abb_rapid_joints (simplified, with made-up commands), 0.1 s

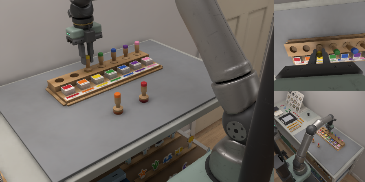R joints -5 30 7 81 -4 69 13, 603 100 946, 0 0 -100, 0 -100 0, 17. Torso joints 401. Camera -229 556 1371, 67 -54 -51, -64 -77 -1
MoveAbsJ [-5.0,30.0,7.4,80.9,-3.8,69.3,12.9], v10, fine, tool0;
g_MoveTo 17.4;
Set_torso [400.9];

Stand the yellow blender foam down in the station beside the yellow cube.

MoveAbsJ [-5.1,30.2,7.4,81.4,-3.8,68.6,13.0], v30, fine, tool0;
g_MoveTo 8.4;
